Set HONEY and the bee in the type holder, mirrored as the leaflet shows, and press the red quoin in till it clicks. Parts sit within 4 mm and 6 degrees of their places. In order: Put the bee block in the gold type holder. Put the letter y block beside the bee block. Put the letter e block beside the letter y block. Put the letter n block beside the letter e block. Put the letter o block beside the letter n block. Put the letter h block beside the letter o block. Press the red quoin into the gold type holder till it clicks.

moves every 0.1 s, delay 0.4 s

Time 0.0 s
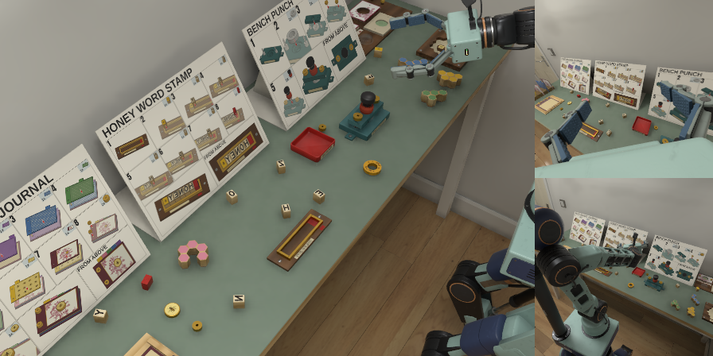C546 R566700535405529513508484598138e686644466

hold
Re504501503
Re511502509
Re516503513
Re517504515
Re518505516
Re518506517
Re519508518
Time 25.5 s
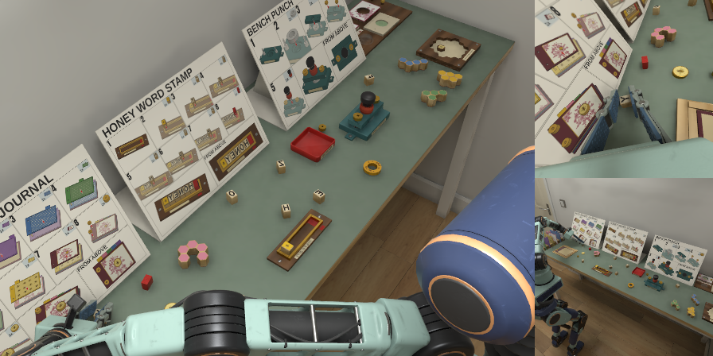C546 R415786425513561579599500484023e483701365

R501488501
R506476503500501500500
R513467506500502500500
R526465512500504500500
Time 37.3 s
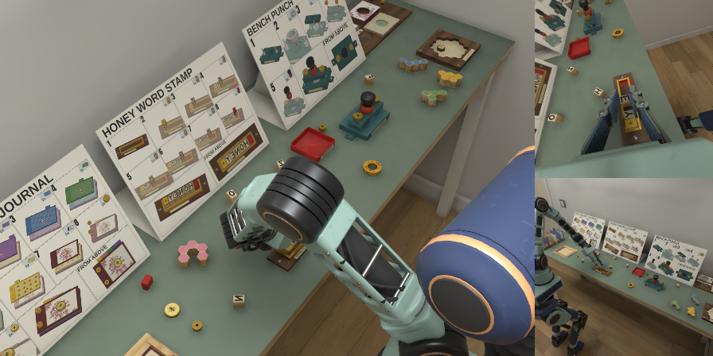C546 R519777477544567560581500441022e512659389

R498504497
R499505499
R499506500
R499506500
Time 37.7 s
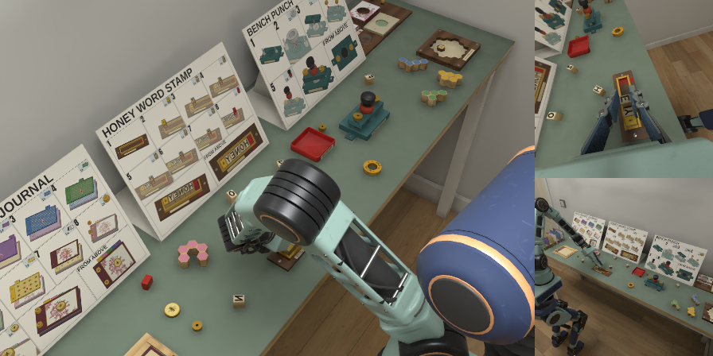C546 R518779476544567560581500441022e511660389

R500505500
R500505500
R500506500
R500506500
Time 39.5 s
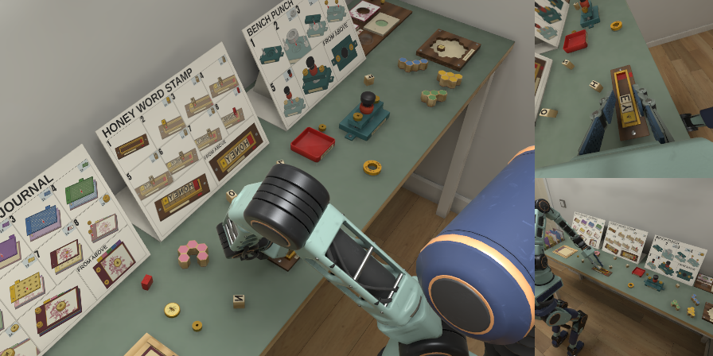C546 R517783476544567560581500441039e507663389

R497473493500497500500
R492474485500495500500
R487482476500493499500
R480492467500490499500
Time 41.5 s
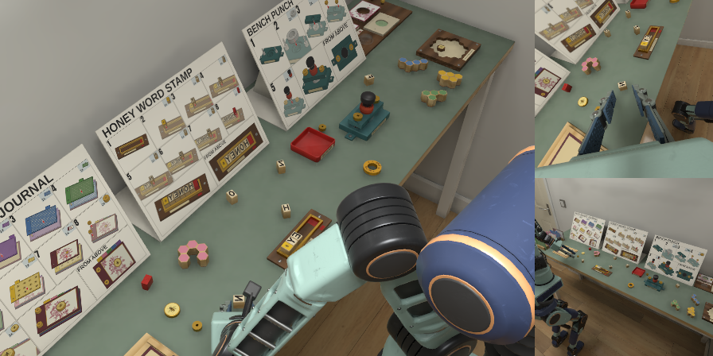C546 R489771416498567574600500503039e534647366

R498507508
R496514515e484508493
R496519521
R496521523
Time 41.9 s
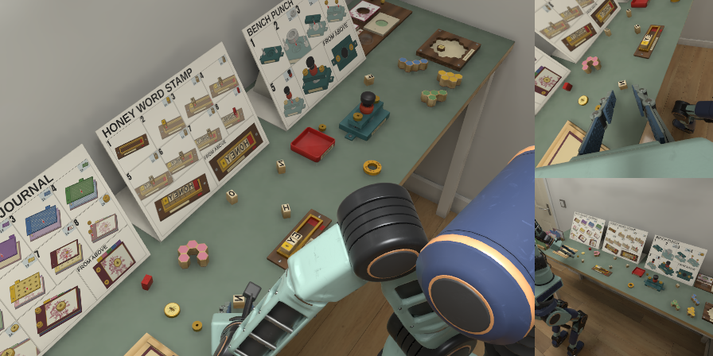C546 R489771416498567574600500503039e534647365

R498521523
R499518520500500500500
R500513515
R500508510
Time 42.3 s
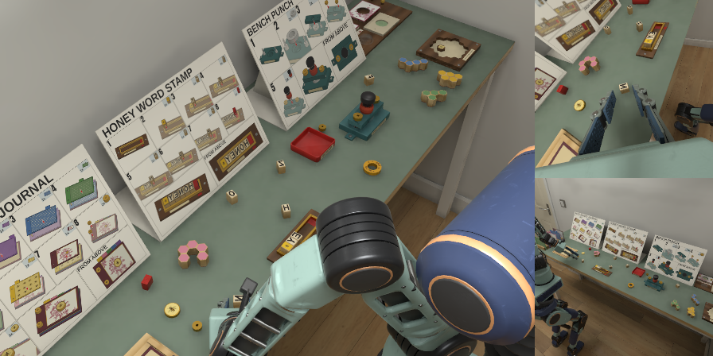C546 R487778424498567574600500503039e528651363

R500505506
hold
R500501500
hold
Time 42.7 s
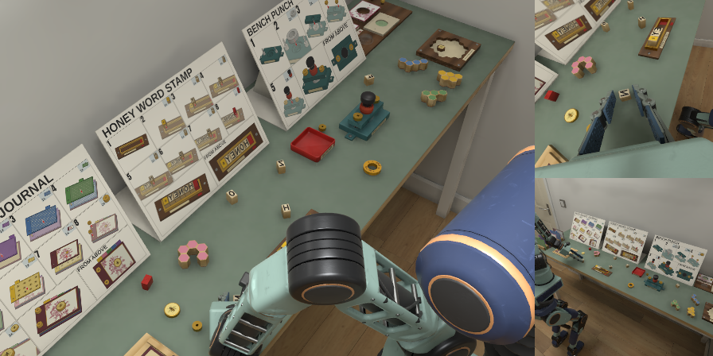C546 R487785432498567574600500502039e518656362

hold
R500500500500500500473
hold
hold
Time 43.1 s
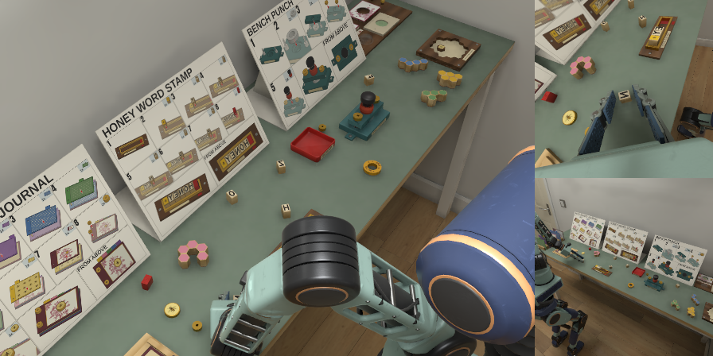C546 R487786433498567574600500503039e516657362

hold
hold
hold
R500499500
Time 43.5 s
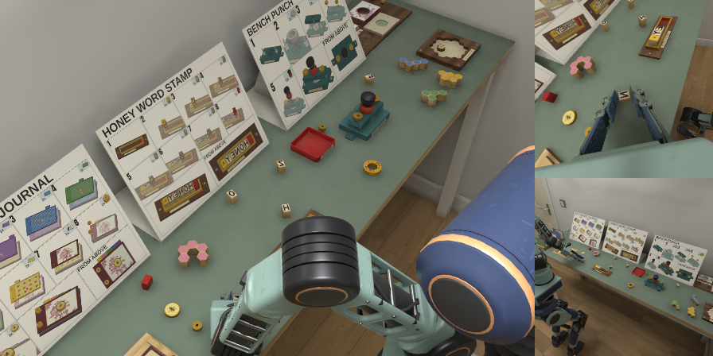C546 R487786433498567574600500503025e516657362

R500495500
R500490500
R500481500
R500475500
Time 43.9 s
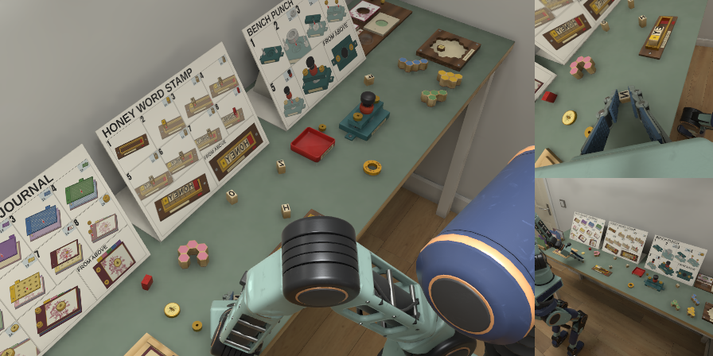C546 R487786433498567574600500503022e516657362

R500475500
R500479500
R500485501
R500491501
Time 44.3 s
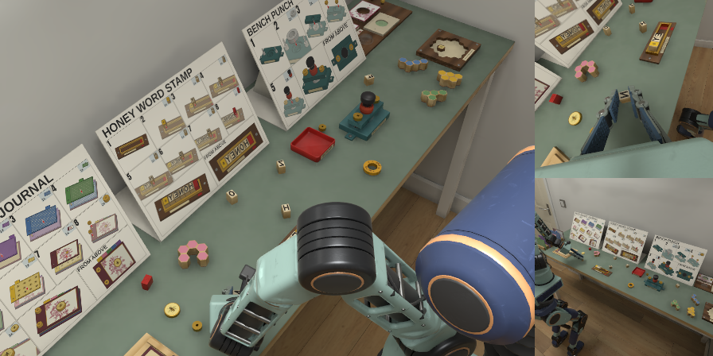C546 R486779433498568574600500503022e521654364

R500496500
hold
hold
hold
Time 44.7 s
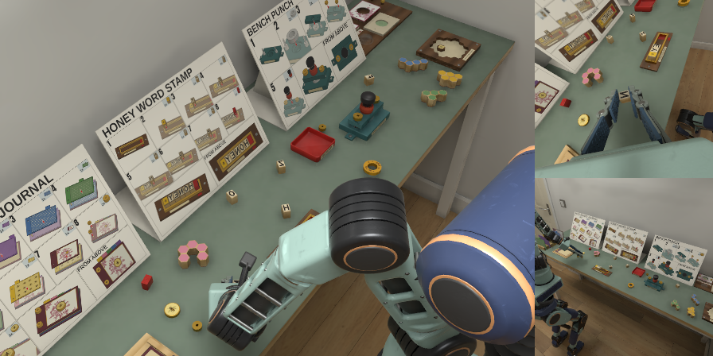C546 R487771433498568574600500503022e530648369

hold
B500497500
B499494500
R500500501 B498491500
B498488500
B498485500
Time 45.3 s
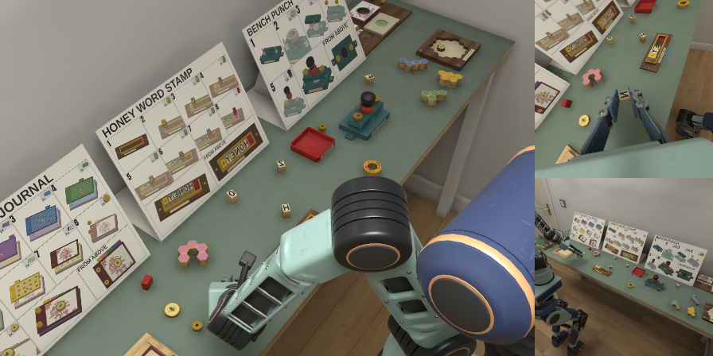C546 R487771433498567574600500502022e531648369

B498483500
B497480500
B497477500
B496475500
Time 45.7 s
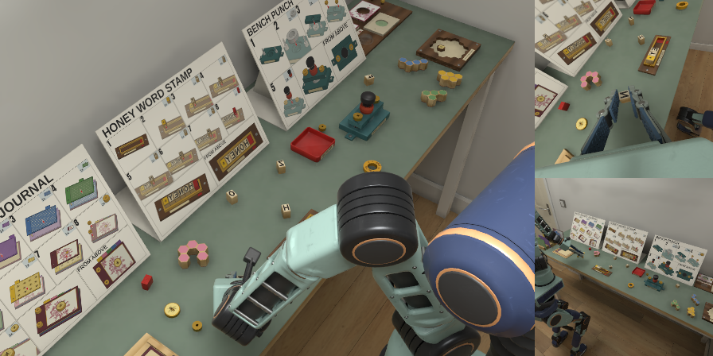C546 R489771435498567574600500502022e534648372

B496472500
B496470501
B496469501
B495468500
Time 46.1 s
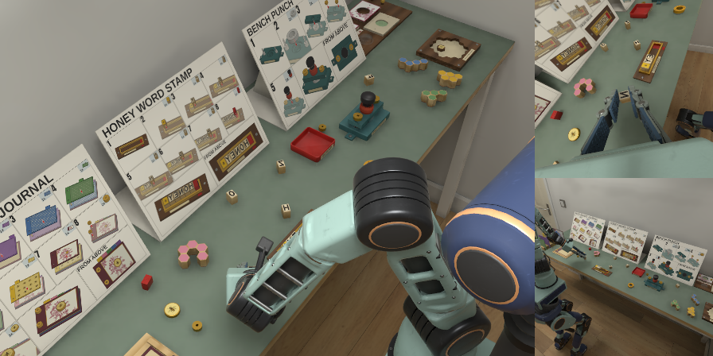C546 R495771442498567574600500502022e540648378

B495466500
B494464500
B494463500
B494461500
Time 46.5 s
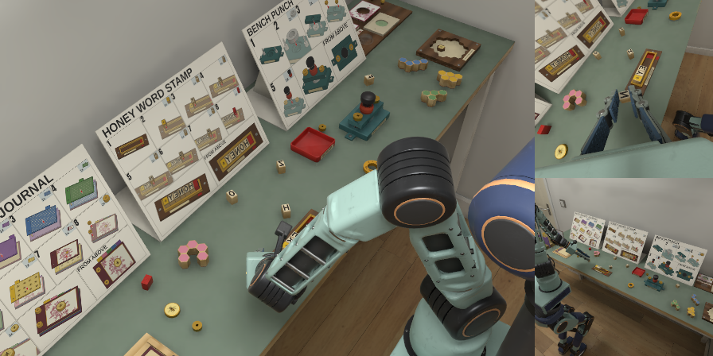C546 R504771451498567574600500503022e549648387

B495461500
B495462500
B494462500
B494461501
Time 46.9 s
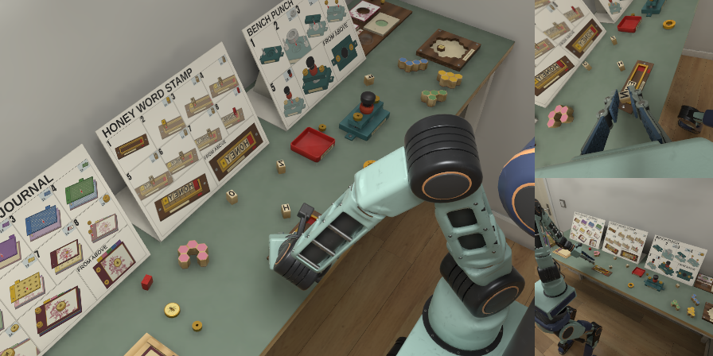C546 R515771462498567574600500503022e559648399

B494461501
B495461500
B495462500
B495463500
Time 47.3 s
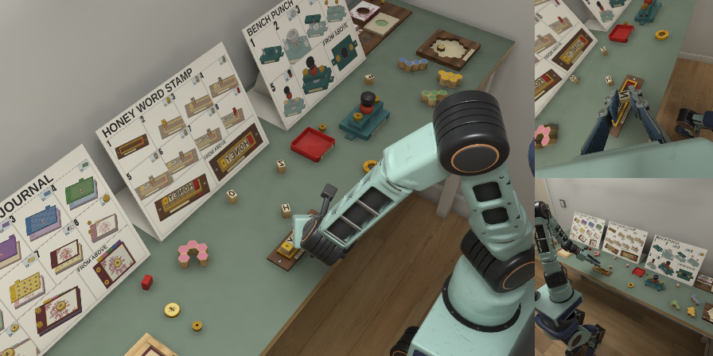C546 R526771475498567574600500503022e571648411

B494465500
B495466500
B495467500
B496469500
